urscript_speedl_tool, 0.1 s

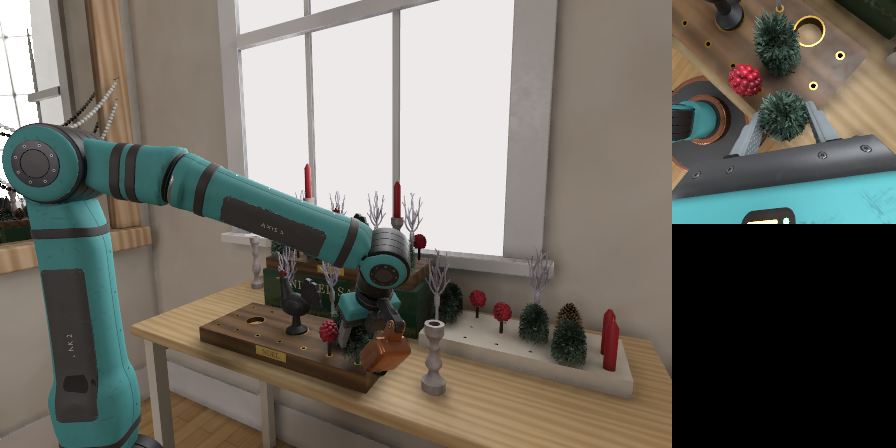R 38 345 716, -20 87 46, 92 0 39, 58. Camera 445, 0 15 99, 100 2 0

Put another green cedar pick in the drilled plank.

speedl(in_tool([-0.014, 0.000, 0.023, 0.00, 0.00, 0.00]), a=5)
rq_move(134)
